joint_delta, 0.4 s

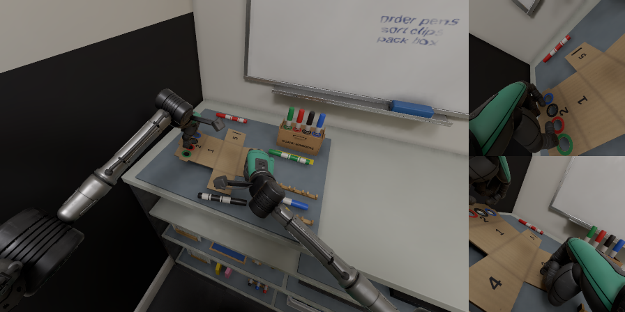R joints 22 18 -40 104 -28 -54 70, 581 -61 20, 53 14 -84, 84 -21 50, 0, tips 21 44 80, 17 48 124, 6 44 74, -10 40 66, -22 39 60. L joints 56 17 -42 79 17 -75 18, 661 117 70, 10 22 -97, -97 23 -4, 18, tips 17 -24 106, 17 -70 108, 6 -43 74, -10 -40 66, -21 -39 59. Torso joints 235. Base. Head -2 36. Camera 144 -4 490, 72 -3 -69, -3 -100 0

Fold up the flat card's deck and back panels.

R500498499488502503502500t500500500i500495498m500500500r500500501l500500500 L385580642572654681492501t500501501i500499500m500500499r500500500l500500500 B500500500
